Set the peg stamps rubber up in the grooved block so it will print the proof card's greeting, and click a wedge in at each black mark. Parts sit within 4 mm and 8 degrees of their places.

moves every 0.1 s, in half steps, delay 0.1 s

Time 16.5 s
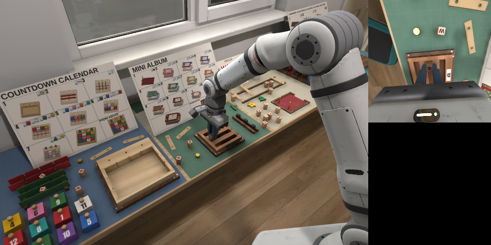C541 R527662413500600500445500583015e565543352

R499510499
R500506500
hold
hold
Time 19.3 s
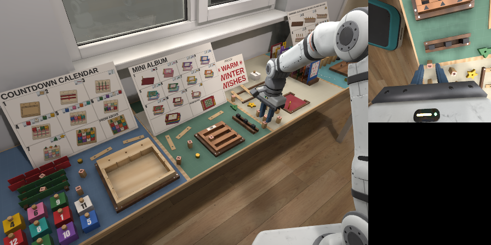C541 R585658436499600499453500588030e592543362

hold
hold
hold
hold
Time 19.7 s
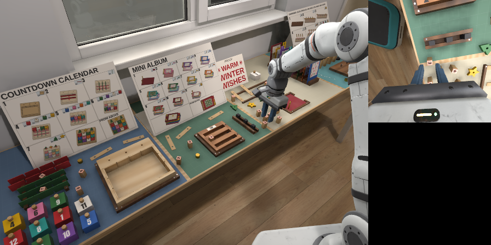C541 R587658436500600500453500588030e593544362

R500510500
R500520500
R500526500
R500526500
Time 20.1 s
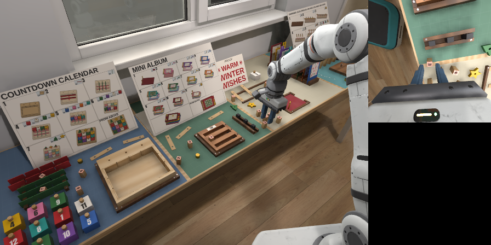C541 R587661436500600500453500588030e593545363

R499522501
R500516500
R499510499
hold
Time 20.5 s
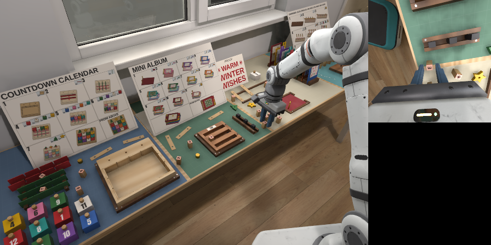C541 R587666436500600500453500588030e593547366

R500502500
R500500500501500501477
hold
hold
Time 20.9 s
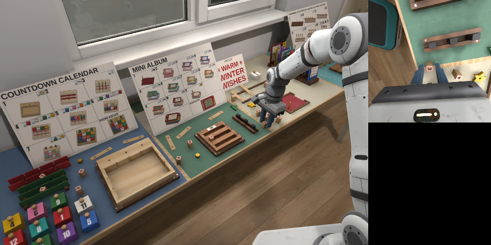C541 R587666436499600500453500588029e593547366

hold
hold
hold
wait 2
R500482500
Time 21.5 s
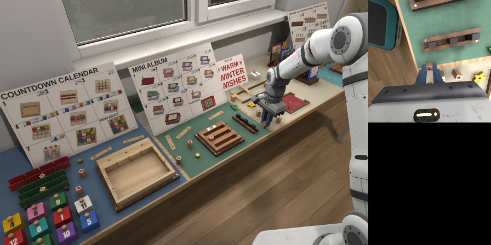C541 R587666436499600500453500588015e593547366

R500462500
R494436497
R481422493
R454434481499498499500
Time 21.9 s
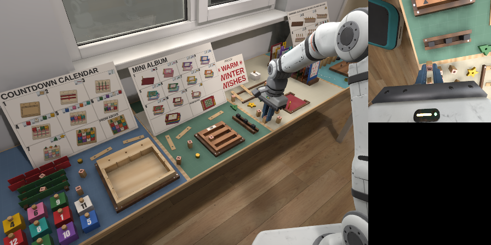C541 R586656436499600500453499588015e593544362

R426460470499496499500
R395484462500494500500
R375496454500494500500
R366504449499494501500
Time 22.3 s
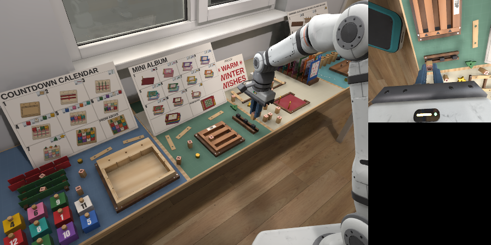C541 R567648429500600500450500587015e586539355

R368510450499494501500
R378520454500494503500
R392530460500494503500
R422528472
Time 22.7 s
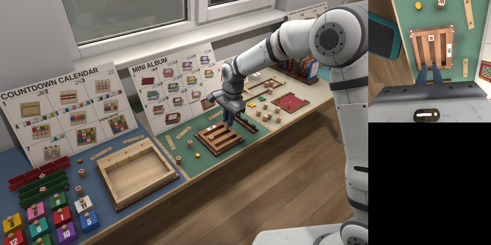C541 R540652419500600500446500584015e574539351

R453518482500498500500
R480508492
hold
hold
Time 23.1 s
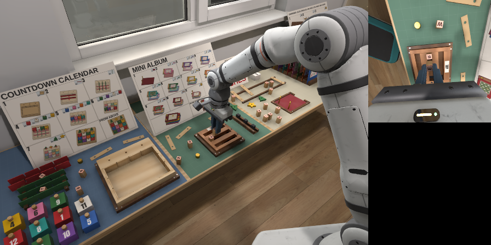C541 R531655416500600500445500584015e568541351

hold
R499508501
R499516501
R500520500
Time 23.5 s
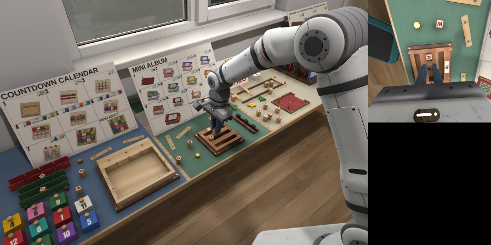C541 R531656416500600500445500584015e568541351

R500522497
R499522499
R497522500
R499518499
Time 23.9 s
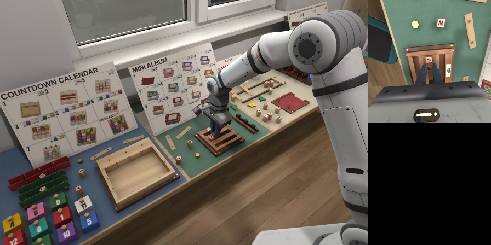C541 R530661416500600500445500583015e566543353

R499516499
R500510500
R500506500
hold
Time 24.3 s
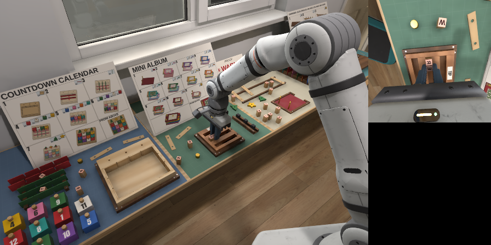C541 R530664416500600500445500583015e565544354

hold
hold
R500500500499500501512
hold
hold
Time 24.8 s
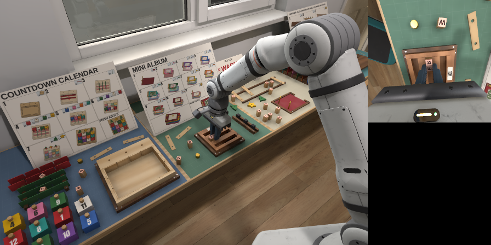C541 R530664416500600500445500583018e565545355

hold
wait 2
R500496500
R500486500e499486499
R500474500e499472499
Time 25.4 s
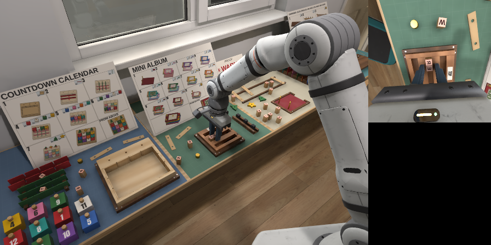C541 R530664416500600500445500583027e565545355

R500462500e499460499
R499452499e501454496
R500446500e503452494
R501454499e500456497
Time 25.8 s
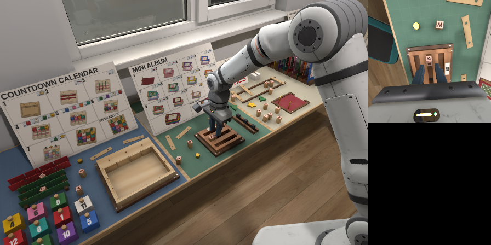C541 R530656416500600500445500583027e566537354

R500458500e500458500
R500458500e500458500
R500458500e500458500
R500458500e500458500
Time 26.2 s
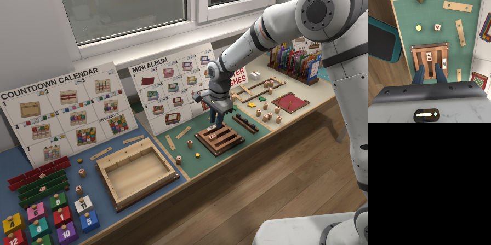C541 R530646416500600500445500583027e566527354

R500460500e500458500
R500458500e500458500
R500458500e500458500
R500462500e499460501
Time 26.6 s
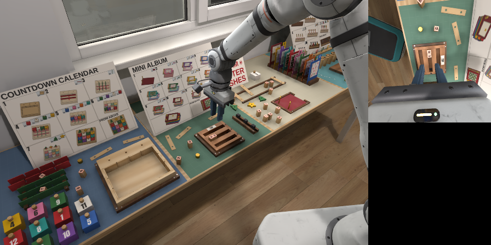C541 R530637416500600500445500583027e566518354

R500474500e496464504
R500488500
hold
hold
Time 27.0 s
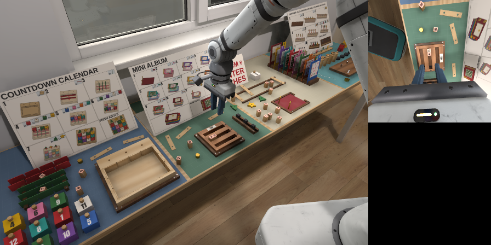C541 R530631416500600500445500583027e565511355

hold
hold
R515496493500496500500
R535496484500494500500
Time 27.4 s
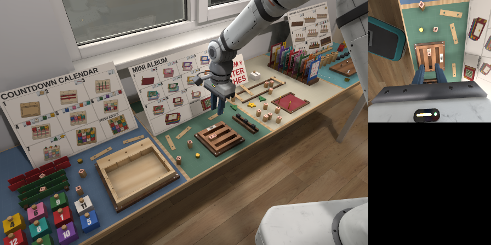C541 R530631416500600500445500583027e565511355

R567494470500490500500
R597492460501484499500
R618492450501480499500
R629492444500478500500
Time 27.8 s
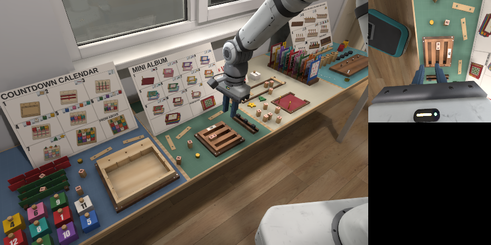C541 R544630410500600500438500579027e573506350

R633496442500478500500
R632500444499478499500
R622504448499480499500
R608506454499482499500
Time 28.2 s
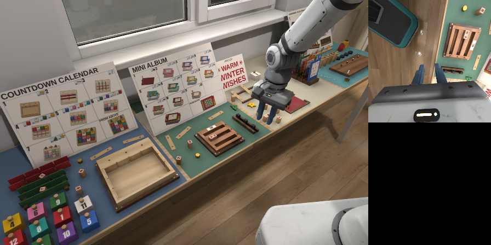C541 R572629397499600500426499567027e587497342

R579506467500488497500
R548504479500492497500
R522502491
hold
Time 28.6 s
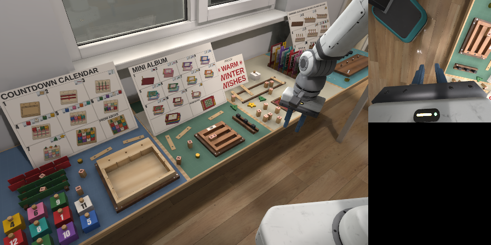C541 R589630390499600500420499560027e595495337

hold
hold
B500500502
R500500500 B500500507
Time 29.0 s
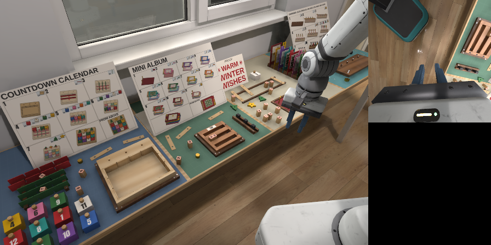C541 R590630389500600500419500559027e595495337

B500500517
B500500529
R499500499 B500500540
R497500500 B500501550
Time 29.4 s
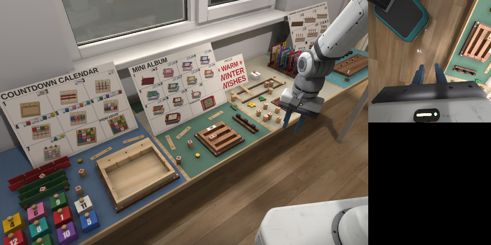C541 R587631389500600500417500556027e594495337

B501501562
B501502572
B501502582
R499500499 B501503590
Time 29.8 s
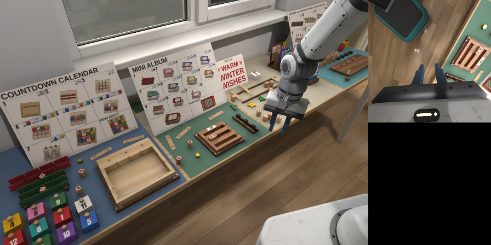C541 R574631386500600500411500546027e588495336

B501504600
B501505606
B502507610
B501508610
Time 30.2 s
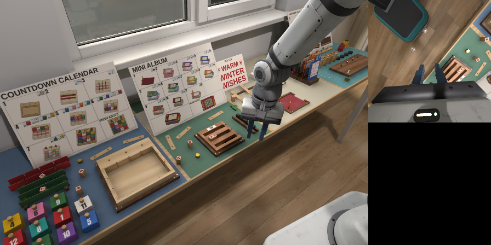C541 R554630379500600500403500526027e578495333

B499507612
B499510611
B500514607
R494502500 B498512608
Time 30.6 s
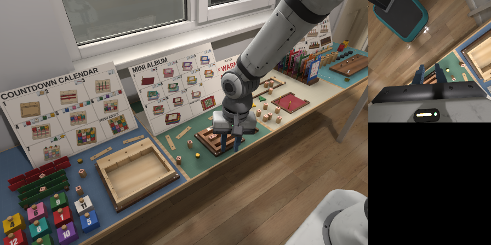C541 R531630366500600500400500501027e567495327

B498514609
B502521594
B501519584
B499516582
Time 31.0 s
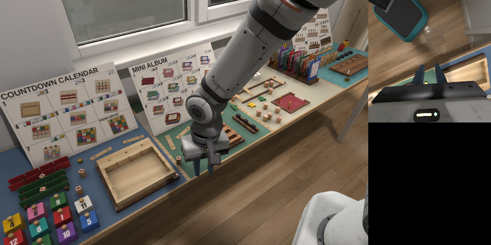C541 R512631345501600500403501475027e557495318

B502520576
B501521572
B501520573
B504522567
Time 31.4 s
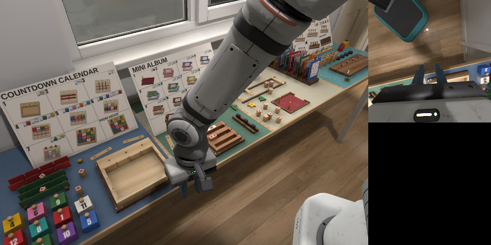C541 R505631330500600500409500458027e553495310

B505524553
B503521539
R507496507 B503522530
B503524516
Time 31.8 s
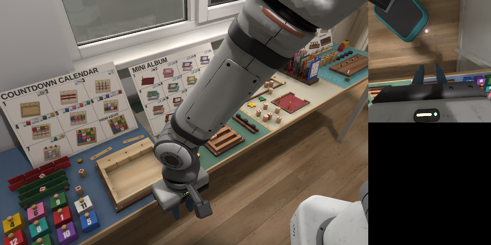C541 R500630318500600500416500446027e550495304

B503524510
B507524504
R501500501 B515524499
B523523490
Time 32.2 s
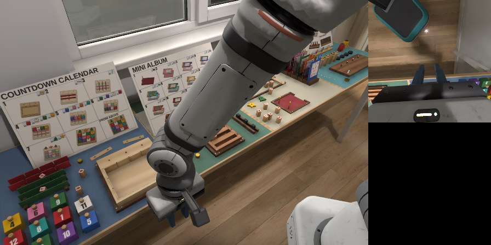C541 R496630314500600500418500443027e548495302

B531522484
B537521483
B542521482
B546520482
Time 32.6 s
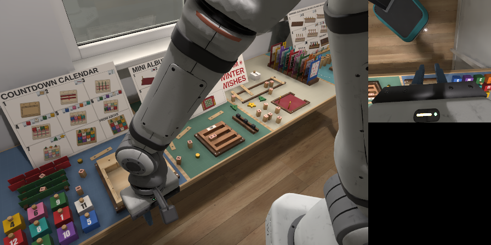C541 R482631316500600500419500442027e535495304

B548520482
B547519482
B545518482
B542518482
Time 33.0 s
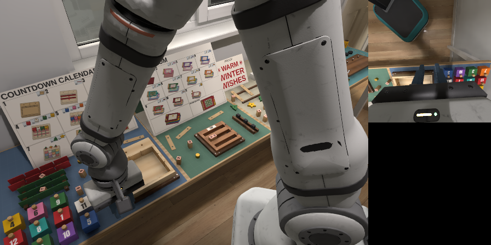C541 R463631320500600500419500442027e516495308

B537517482
B530517481
B522517481
R503498500 B514517481
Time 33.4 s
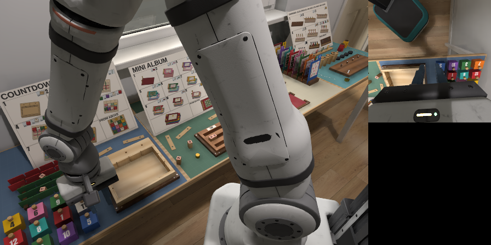C541 R449631324500600500419500442027e501495312

hold
hold
hold
hold
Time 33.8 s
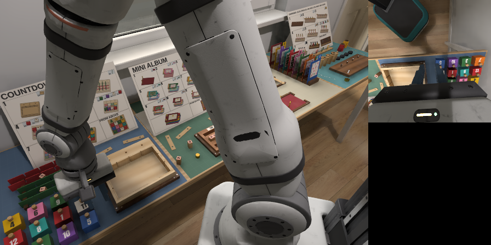C541 R448630326500600500417500444027e498495313

hold
hold
hold
hold
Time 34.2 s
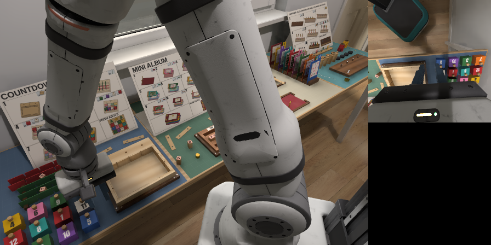C541 R448630326500600500417500444027e498495313

R490500513500494500503 B500500500
R478500529500486500500
R457500553500474500500
R439504578500464500500
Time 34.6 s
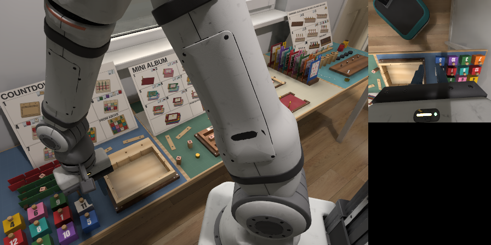C541 R444630331500600500422500438030e497496315

R425516595500454500500
R417532606501448501500
R413560611501448501500
R414584609503448500500
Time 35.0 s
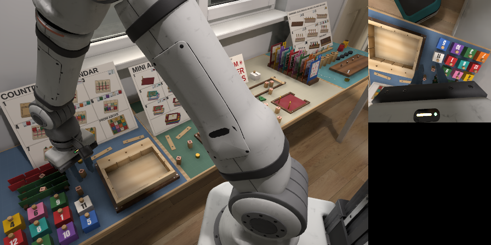C541 R428636352500600499448499415030e485504326

R423594600503452500500
R434588586501458501500
R452566562501470501500
R470542537501480501500
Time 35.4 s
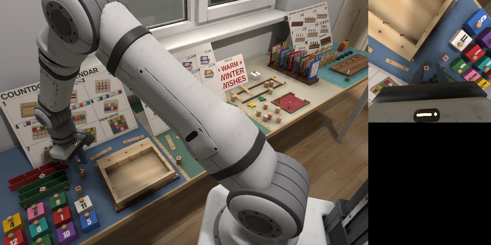C541 R412655372501600499479499402030e467525341

R485518516
R496504504
hold
hold
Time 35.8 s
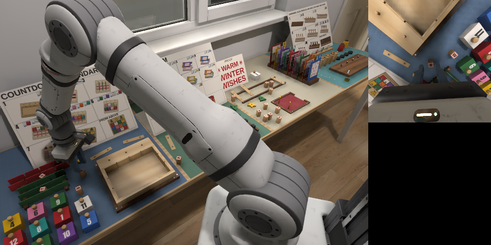C541 R409658376500600500485500401030e464532345

R500510497
R499520496
R499526496
R497524497
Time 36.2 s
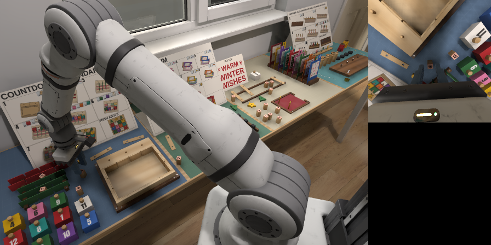C541 R409661375500600500485500401030e463533345

R499520499
R500516500
R500510500
R500504500
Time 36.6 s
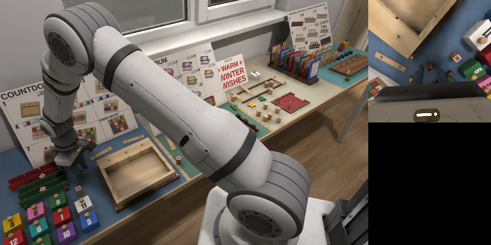C541 R409665375500600500485500401030e461536345

hold
R500500500500500500477
hold
hold
hold
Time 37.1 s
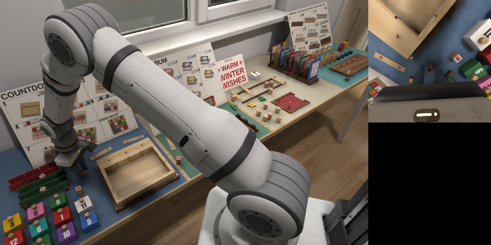C541 R409666375500600500485500401022e461536346

hold
hold
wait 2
R500482500
R503460500
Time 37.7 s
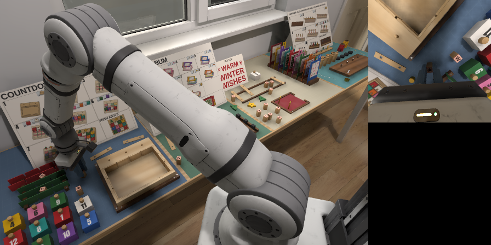C541 R409666375500600500485500401015e461536346

R509434503
R523422508500498500500
R550436520500490500500
R578462531500484500500
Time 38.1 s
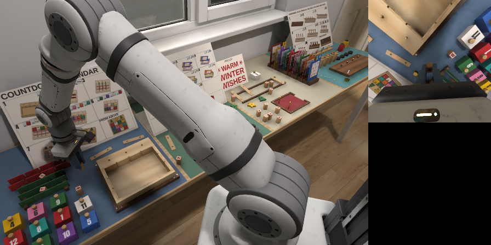C541 R411653376500600500486500401015e466527344

R604484545500482500500
R624496553500478500500
R633500556500476497500
R633500556500476497500
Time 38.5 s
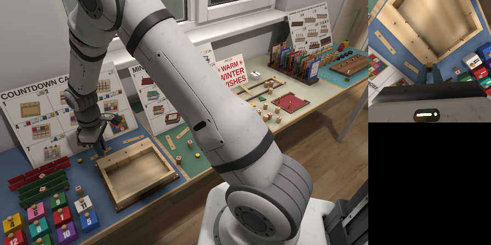C541 R432648385499600500500500400015e479518348

R631500554501474499500
R634500554501474499500
R634500554501476499500
R633504556501476499500
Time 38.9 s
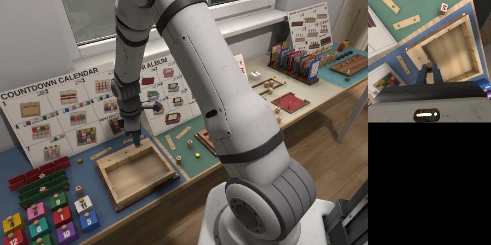C541 R461648396499600500519500402015e494513356

R633508558501474499500
R634512557501474499500
R634514557501476499500
R631516554500476497500
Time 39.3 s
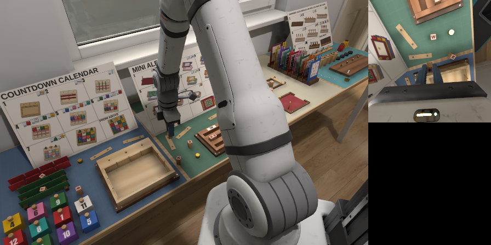C541 R490650408499600500537500407015e510512364

R623516551500478497500
R608514546501480499500
R578510534501486499500
R547508520501490499500
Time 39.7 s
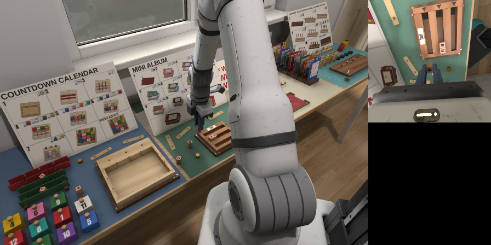C541 R517653418499600500552500415015e525514372

R520504511
hold
hold
R500500500
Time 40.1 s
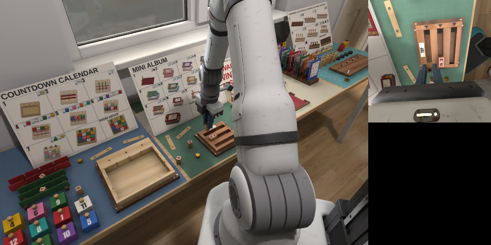C541 R523654421500600500556500417015e528516374

hold
R496502499
R493506499
R496512499
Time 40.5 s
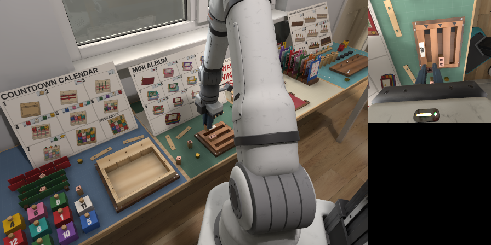C541 R522654421500600500556500417015e528516374

R499516499
R499520499
R499522499
R500522500
